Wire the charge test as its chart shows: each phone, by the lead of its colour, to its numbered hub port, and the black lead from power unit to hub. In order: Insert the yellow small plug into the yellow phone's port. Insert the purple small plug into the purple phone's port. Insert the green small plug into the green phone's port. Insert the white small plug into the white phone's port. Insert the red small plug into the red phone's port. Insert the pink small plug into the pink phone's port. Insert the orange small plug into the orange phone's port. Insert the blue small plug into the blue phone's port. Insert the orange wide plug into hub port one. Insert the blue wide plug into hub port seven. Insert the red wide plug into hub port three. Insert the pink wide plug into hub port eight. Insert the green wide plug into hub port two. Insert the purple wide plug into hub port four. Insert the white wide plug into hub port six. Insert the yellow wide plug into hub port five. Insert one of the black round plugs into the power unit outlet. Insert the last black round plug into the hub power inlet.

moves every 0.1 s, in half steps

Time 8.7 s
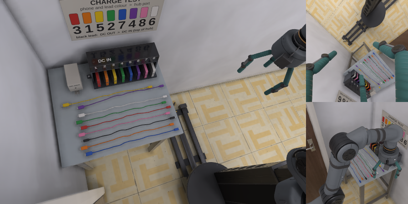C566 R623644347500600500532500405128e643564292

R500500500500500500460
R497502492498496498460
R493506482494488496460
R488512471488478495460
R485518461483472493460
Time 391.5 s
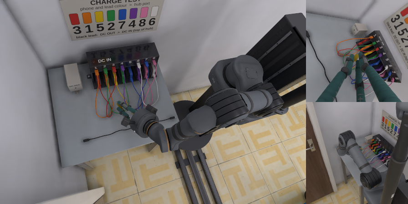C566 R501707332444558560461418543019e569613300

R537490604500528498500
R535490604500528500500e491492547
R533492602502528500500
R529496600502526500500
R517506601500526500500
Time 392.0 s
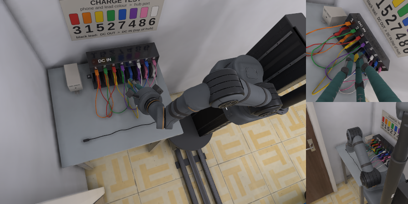C566 R510705360461558572473418551019e566610313

R507516598500524500500
R497522574500516500500
R491520549500508500500
R493510520
R496504506
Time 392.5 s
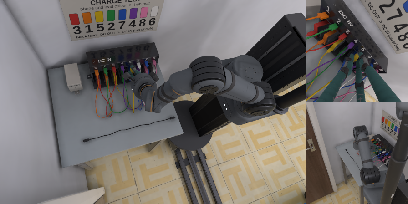C566 R509709378472558576479419554019e558614323

hold
hold
hold
hold
hold
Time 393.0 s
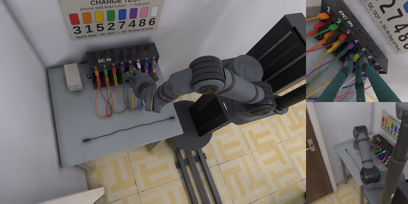C566 R509709378471558576479419554019e558614323

hold
hold
hold
hold
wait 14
R500500506
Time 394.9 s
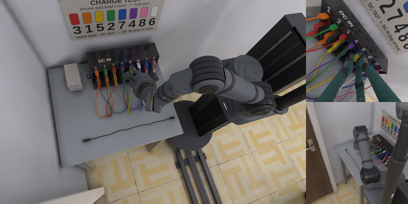C566 R509709378471558576479419554019e558614323

R499498510502498502500
R499498512
R499498510500498502500
R499500510
R497500508
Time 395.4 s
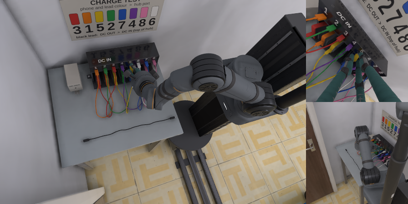C566 R509709381469557576480418553019e559614325

R497500510
R497500510
R497500510
R497500514
R495500516
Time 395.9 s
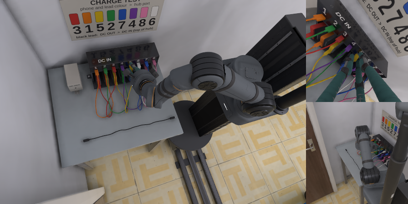C566 R508709382469558576479418554019e558614327

R495500518
R493500520
R493500522
R492500527
R494502524
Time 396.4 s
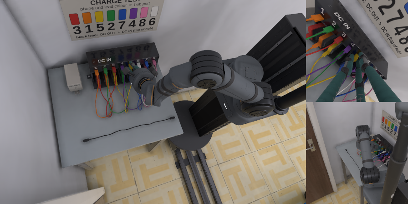C566 R508709383469558575479419554019e558614328

R500500502500500500500
R500500502502502500500
hold
hold
hold
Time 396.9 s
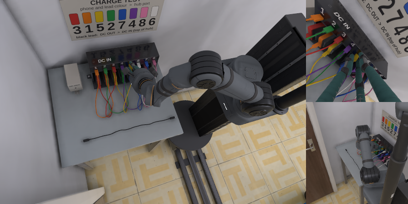C566 R508709383470558576479418554019e558614328

hold
hold
hold
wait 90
R500500504502500502510
R500500504502500502509
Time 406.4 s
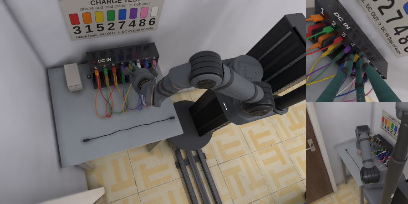C566 R508709383469557576480418553022e558614328

hold
hold
R500500498
R503488484500498500500
R504476464500492500495
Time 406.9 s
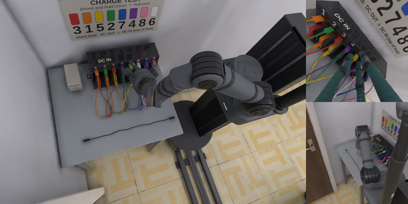C566 R508707381468557576479418553027e558613327

R488474445500480500500
R466480434500470500500
R448488435500464498500
R438490440500460498500
R436494442500460500500
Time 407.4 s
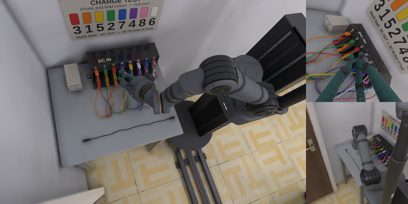C566 R497702365448557563464418544023e564609321

R436494442498460500500
R436494440498460500500
R434494442498460500500
R436498440498458500500
R438500440498458500500
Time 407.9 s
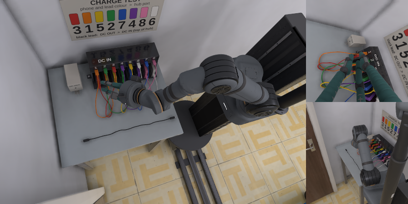C566 R481701350430557543451418530023e564609322

R444508436498460500500
R449518433498460502500
R459528429498458502500
R467536426498458500500
R471538428500460500500
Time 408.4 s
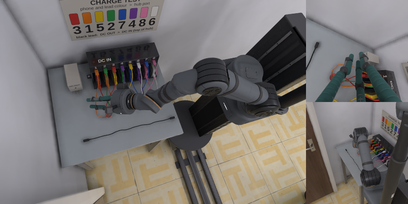C566 R468708330419558512443418508023e561615323

R471540426498460500500
R473542426498458500500e481546509
R473544428498458500500e473548512
R473548432498458500500e459548515
R476554439498460500500
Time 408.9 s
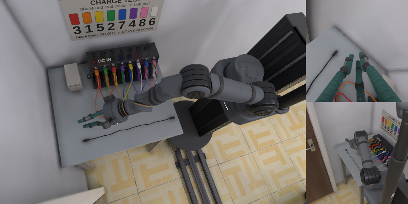C566 R462718312420558485444418489023e554627325

R485556461498472500500
R495550482498484500500
R500530494
hold
hold
hold
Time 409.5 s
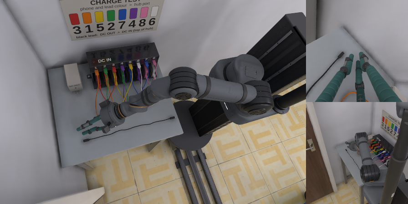C566 R460728307423557473446418482023e548635327

R509512485
R518522471
R522528462
R520526467
R518524475502498500500
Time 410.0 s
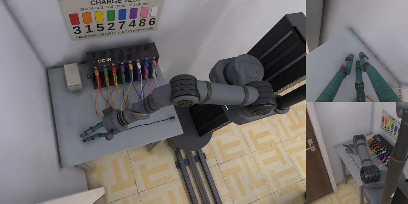C566 R464733300423558473445418482023e550640322

R513518487
R510514495500500500500
R506512500
R502510500
R500508500500500500477
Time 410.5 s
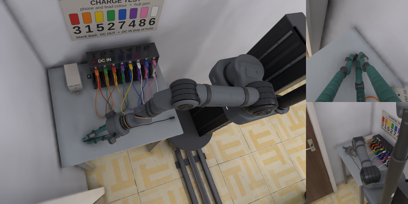C566 R466737298423558473446418481023e551643321

R500506500
R500506500
hold
hold
hold
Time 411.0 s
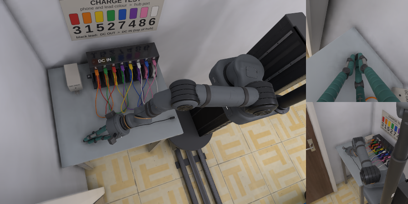C566 R467738298423557473446418481013e551643321

hold
hold
hold
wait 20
R498478502
R498452502500502500500
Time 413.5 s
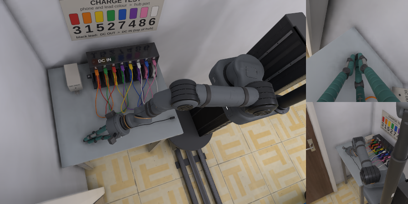C566 R466737298423557473446418481013e551642321

R498440506496512498500
R497446510492524497500
R491458519488530497500
R490470529488534499500
R488482537488536501500
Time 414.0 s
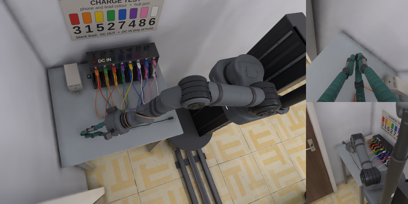C566 R465724302420558485442419500013e556631318

R487492539488536501500
R487500539488536501500
R487504539488536501500
R487504541488536503500
R485504539488536503500
